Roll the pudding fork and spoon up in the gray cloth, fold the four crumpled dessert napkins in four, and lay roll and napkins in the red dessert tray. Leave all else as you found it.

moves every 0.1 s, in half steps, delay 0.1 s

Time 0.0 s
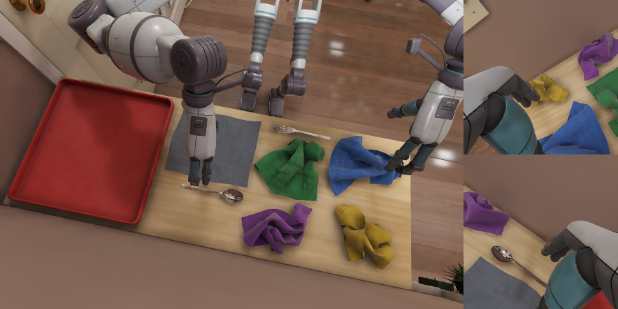C574 R486662298500600500485500401119t521486652i530630654m506630655e407654390 L604648303500600499514501599119t522514652i530370654m506370654e705647361

hold
E510501
E534504
E569509
E601513
E622515
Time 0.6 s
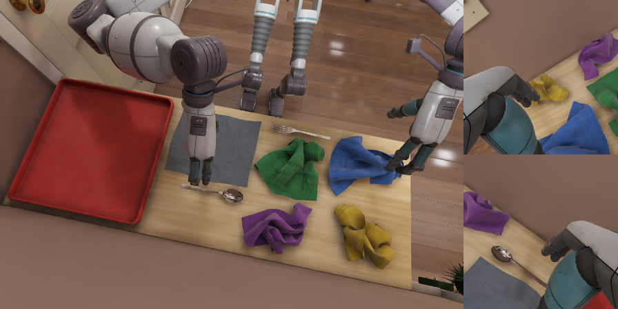C574 R486662298500600500485500401119t521486652i530630654m506630655e407654390 L604648303500600499514501599119t522514652i530370654m506370654e705647361

E624515
E608513
E575509
hold
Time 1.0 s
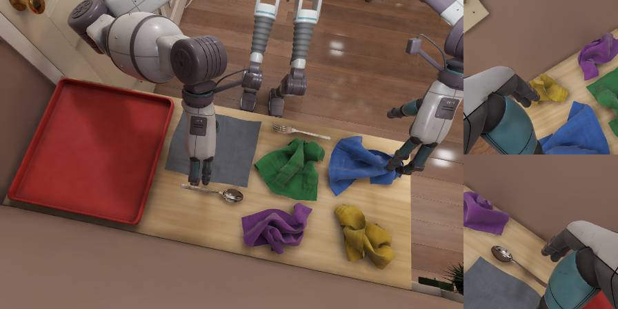C574 R486662298500600500485500401119t521486652i530630654m506630655e407654390 L604648303500600499514501599119t522514652i530370654m506370654e705647361

hold
hold
hold
hold
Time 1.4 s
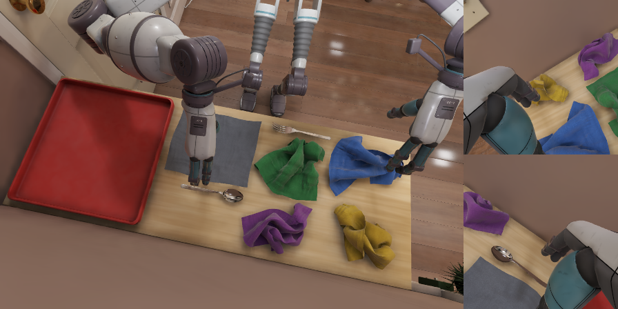C574 R486662298500600500485500401119t521486652i530630654m506630655e407654390 L604648303500600499514501599119t522514652i530370654m506370654e705647361

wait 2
B494502500
B482508500
B467515500
B456519500
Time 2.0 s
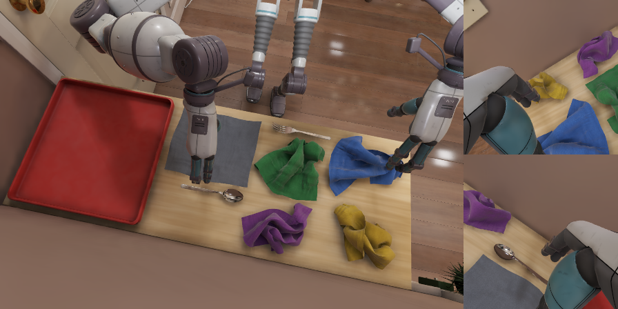C574 R488663301500600500485501401119t521486652i530630654m506630655e408654392 L605649306500600500514500599119t522514652i530370654m506370654e707647363

B452520500
B458518500
B472512500
hold
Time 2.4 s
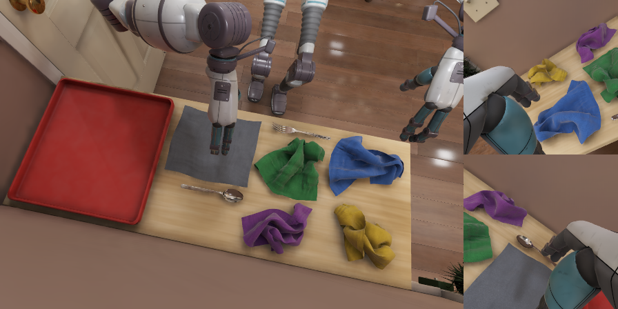C574 R499661319500600499485499401119t521486652i530630654m506630655e419654409 L617648325500600499514501599119t522514652i530370654m506370654e717647380

hold
hold
hold
hold
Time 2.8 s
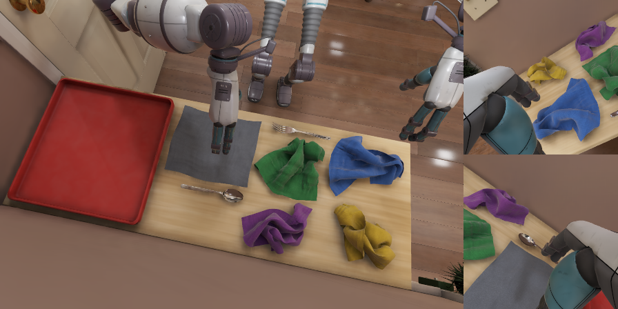C574 R499662319500600500485500401119t521486652i530630654m506630655e420654411 L616649324500600500514500599119t522514652i530370654m506370654e718647382

hold
hold
hold
hold
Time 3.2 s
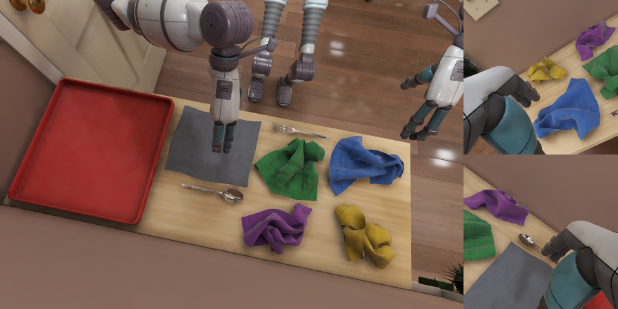C574 R499662319500600500485500401119t521486652i530630654m506630655e420654411 L617648325500600499514501599119t522514652i530370654m506370654e718647382

hold
hold
R500502500 L500502500
Re500496504 Le502496504
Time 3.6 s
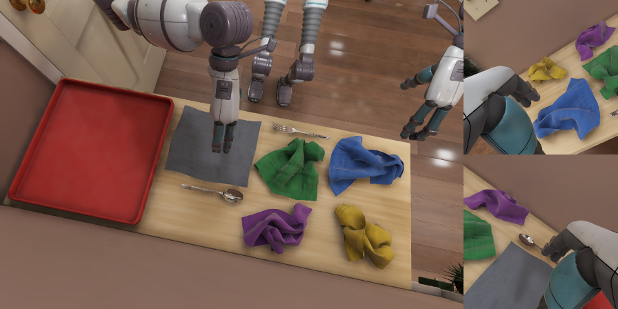C574 R499662319500600500485500401119t521486652i530630654m506630655e420654411 L617648325500600499514501599119t522514652i530370654m506370654e718647382

Re499492508 Le503490508
R500500500e499486510 L500500500e505484513
Re501484512 Le506482515
Re500480514 Le506478517
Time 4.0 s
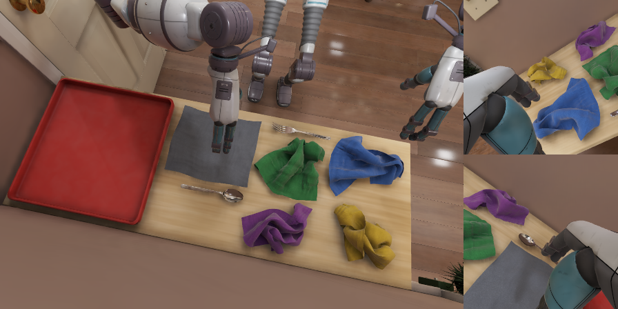C574 R499662319500600500485500401119t521486652i530630654m506630655e420652413 L617649325500600499514501599119t522514652i530370654m506370654e719644384

Re500476516 Le508476521
Re500474518 Le508472521
Re500472518 Le509470523
Re500470518 Le509468523
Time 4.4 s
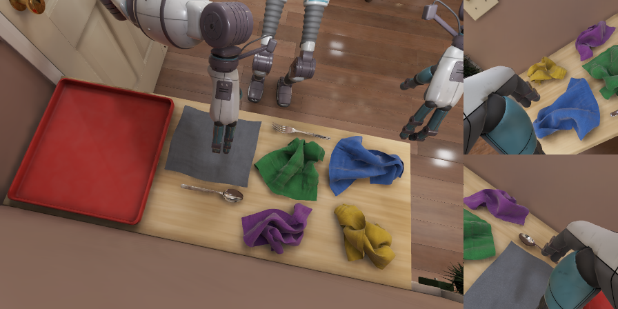C574 R499662319500600500485500401119t521486652i530630654m506630655e420648415 L617649325500600499514501599119t522514652i530370654m506370654e720641387

Re500470518 Le508468521
Re500470518 Le508468521
Re500472516 Le506468519
Re500472514 Le506470517
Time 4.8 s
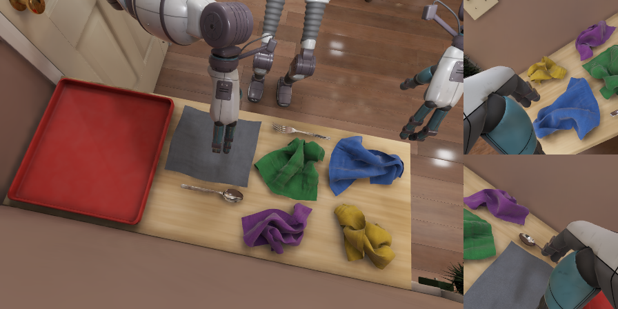C574 R499662319500600500485500401119t521486652i530630654m506630655e420642419 L617649325500600499514501599119t522514652i530370654m506370654e722634391

Re500476514 Le504474517
R500498500e501478512 L500498500e504474515
Re501480510 Le505478513
Re501484506 Le503484508
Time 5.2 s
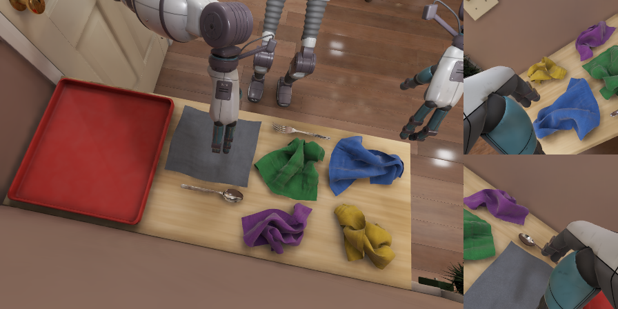C574 R499662319500600500485500401119t521486652i530630654m506630655e420637421 L617649325500600499514501599119t522514652i530370654m506370654e723628394

R500498500 L500498500
hold
L500498500
hold
hold
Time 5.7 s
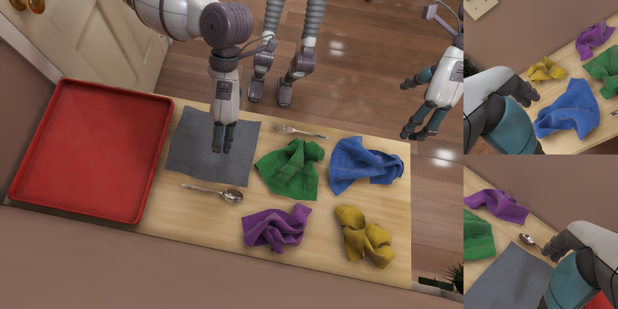C574 R499662319500600500485500401119t521486652i530630654m506630655e420635422 L617649325500600499514501599119t522514652i530370654m506370654e723626395

hold
E497502
E478509
E448521
E418533
E403540
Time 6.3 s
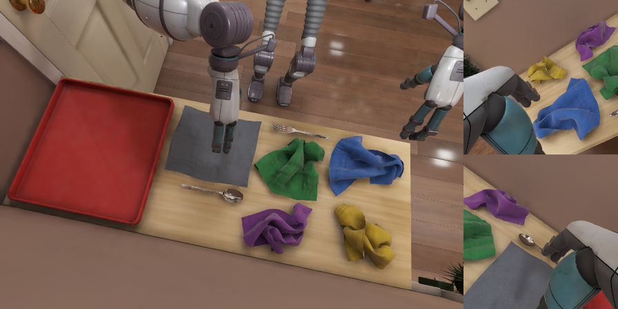C574 R499662319500600500485500401119t521486652i530630654m506630655e420635422 L617648325500600499514501599119t522514652i530370654m506370654e723626395

E411537
E439525
hold
hold
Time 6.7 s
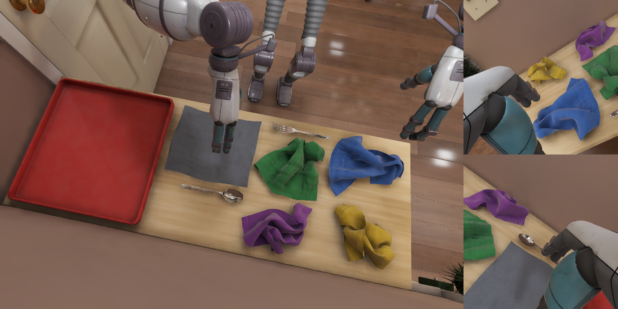C574 R499662319500600500485500401119t521486652i530630654m506630655e420635422 L617648325500600499514501599119t522514652i530370654m506370654e723626395

hold
hold
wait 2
R498502494t500501501i500499501m500498500 L489504500t500499500i500501500m500502500
R497504486500502500500t500505501i500495501m500495500 L478508499t500495501i500505501m500505500
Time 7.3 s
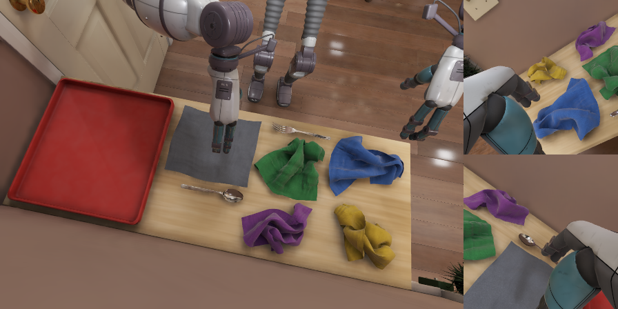C574 R499662319500600500485500401119t521486652i530630654m506630655e420635422 L617648325500600499514501599119t522514652i530370654m506370654e723626395

R495508476t500508501i500492501m500492500 L470514498t500492501i500508501m500509500
R493510470500504500500t500511501i500491500m500490500 L465516498t500490501i500510501m500510500
R493510469500504500500t500512501i500495499m500489500 L460520500t500489500i500510500m500511500
R492508467500504500500i500497498m500489500 L456520501t500489500i500510500m500511500
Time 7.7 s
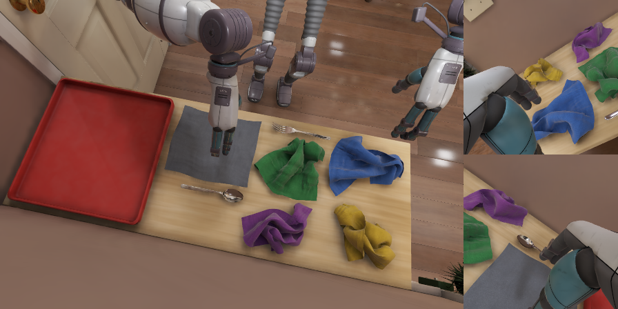C574 R499663315500600500484500401107t521493653i530619657m506623654e422635420 L612651325500600499514501599107t522506653i530379655m506378654e719630391

R491510465500504500500i500496499m500489500 L451520501t499489500i500510500m500511500e463524469
R490512461500504500500t500501498i500493499m500489500 L449522500t500489500i500511500m500511500e460524468
R491514459498504501500t500504499i500490500m500488500 L446524498t500489500i500511500m500511500
R490514457498506501500t500508500i500489500m500488500 L442528500t500489500i500510500m500511500
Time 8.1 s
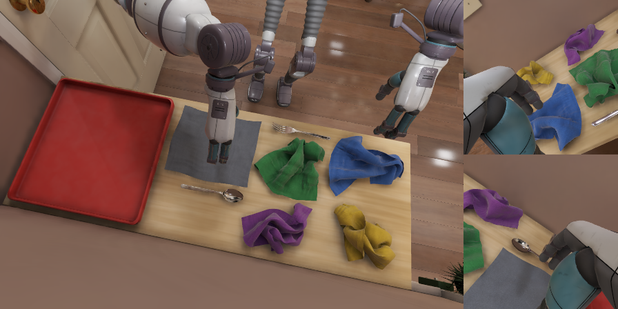C574 R497665308500600500481500402088t521503654i530613655m506609654e424636417 L602655325500600499514501599080t521493653i530392655m506392654e711635385

R490512455t500510500i500489500m500488500 L442526498t500489500i500510500m500512500
R490512455500506500500t500511500i500489500m500489500 L441526500t500490500i500511500m500512500
R490514455t500510500i500489500m500489500 L441526500t500491500i500511500m500512500
R490512455498506501500t500510500i500489500m500495500 L441528500t500491500i500506500m500505500
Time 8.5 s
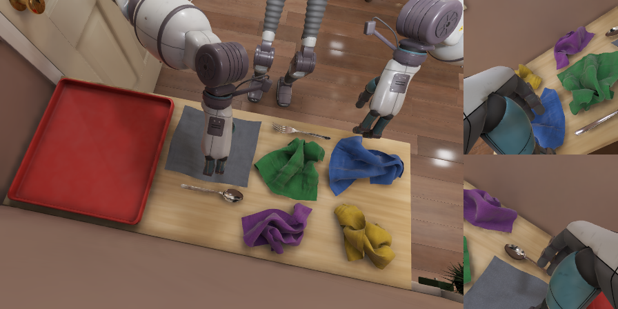C574 R495668299500600501478500403064t521512653i530599655m506594655e428637412 L590660324500600500514500599054t521480653i530405655m506406654e701642378

R490512455498506501500t500510500i500495500m500495500 L442528498t500498500i500505500m500504500e450522474
R492512456t500510500i500495500m500498500 L442526500t500498500
R491512459500504500500t500501500 L446524498t500501500m500501500
R492514460499506498500t501511498i500489498m500495499 L445524501t500492499i500506499m500503499
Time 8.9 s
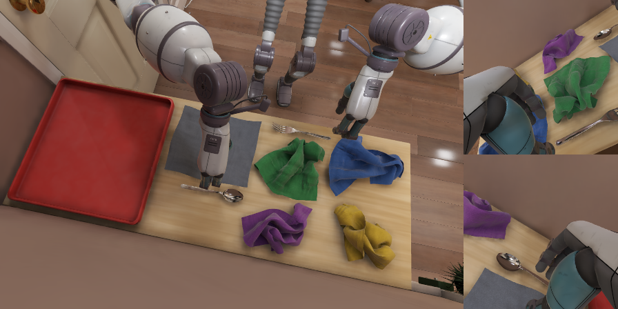C574 R493670290500600500474500403043t521524653i530590655m506587655e432638407 L579666324500600500514500599040t521473653i530413655m506413655e690647372

R491512463t500501500i500498500m500499500 L449522500t500499500i500501500m500501500
R491510465498504501500t500502500i500499500 L453522500t500498500i500501500
R493508469498504501500t500511498i500495499m500498499 L460520500i500497500
R494508472498504501500t500501500i500501500m500502500 L464516500m500499500
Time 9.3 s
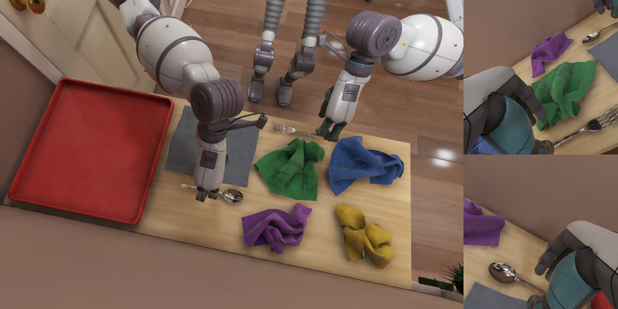C574 R491673282500600501471501404035t522529653i530585654m506585654e435639403 L568671324500600500514500599035t521470653i530415655m506414654e680652369

R493506475 L468514501i500499500e475506490
R497506480i500505501 L473512501
R498502488 L485506499
R499502496500502500500
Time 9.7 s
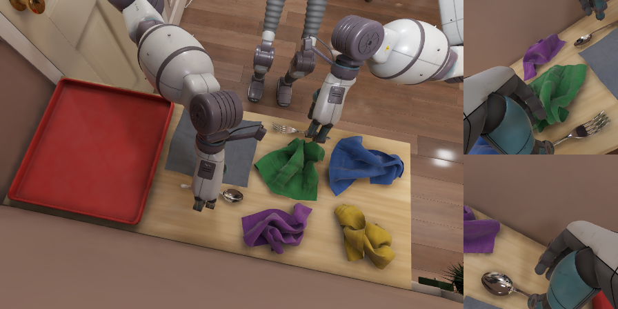C574 R490674277500600500470500405034t522531653i530585654m506586654e438639400 L562674324500600499514501599037t521471653i530414655m506414654e674654367

hold
hold
hold
R500508500500498500500t500504500i500497500m500497500 L500506500503502501500t500497500i500504500m500503500
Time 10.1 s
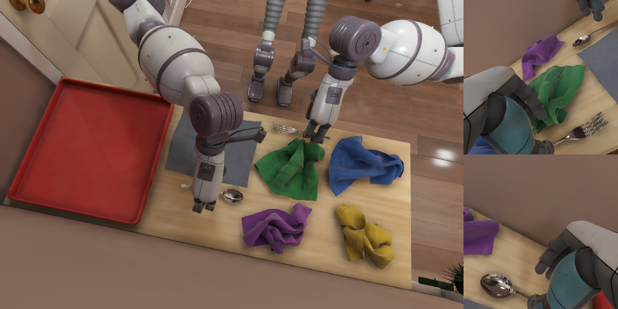C574 R490674276500600500469500405036t521530653i530586654m506587654e438639399 L561674324500600499514501599037t521471653i530414655m506413654e674654367

R502514499500496500500t500506500i500496500m500496500 L497514499t500495500i500505500m500505500
R503522501500494500500i500495500m500495500 L497522499500502500500i500505500
R503524501498494501500t499500500i501500500m500501500 L497526499500504500500t500499500i500501500m500501500
R503530501500494500500t500507498i500495499m500498499e503518508 L498530501500504500500t500493498i500506498m500502499
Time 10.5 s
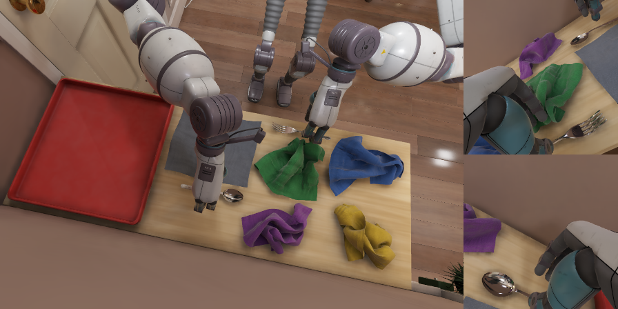C574 R490677276500600500471500404027t522535653i530582654m506583654e438639400 L561676324500600500515500599028t522467653i530418655m506418654e674655367

R503530501500492500500t500499500i500499500m500499500 L498530501500504500500t499500500i500501500m500501500
R504530499500492500500t501505499i500497499m500498500 L496530501t500498500i500502500
R502526499498492501500t501514497i500491498m500495499 L497528499500502500500t501490498i500506499m500504499
R503524501500494500500t503525492i500484495m500492497 L498524501500502500500t500501500i500499500m500501500
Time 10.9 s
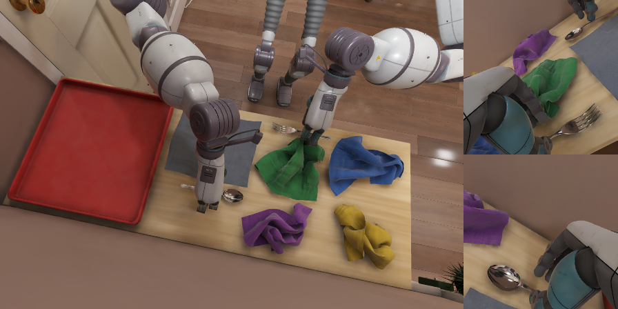C574 R490683276500600500476500403023t521537652i530580654m506582654e438642401 L560682324500600500517500598024t521464653i530421654m506419654e675658369

R501520502500496500500t499495501i500503501m500500501 L500518500500502500500t500502501
Ri500508503 L500510500500502500500
Ri500510503m500504502 Lt500502501
Rt500491502
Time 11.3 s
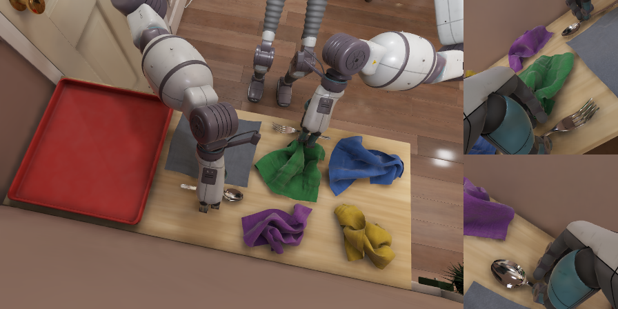C574 R491686276500600500479500402014t522543651i530577654m506579654e438643402 L560686324500600501519499598024t521464653i530420654m506420654e675659371

Rt500497501
Rt500500501
R500500500t500501500
R500502500 L500502500
L500504500
